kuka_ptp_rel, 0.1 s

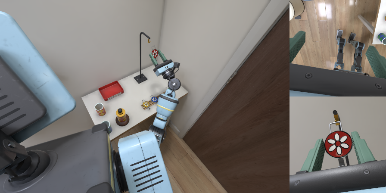R joints 55 19 39 102 -94 52 -53, 581 -500 347, 88 24 40, 26 -96 0, 49. L joints 166 35 -100 75 -57 115 -137, 493 252 490, 0 0 -100, 0 -100 0, 110. Torso joints 360. Base. Camera 8 -223 808, 54 -21 -81, -33 -94 2

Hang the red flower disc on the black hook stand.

R: PTP_REL {A1 0.58, A2 0.17, A3 -0.51, A4 -0.37, A5 -0.41, A6 -0.27, A7 0.23}
R: GRIP(42.3)
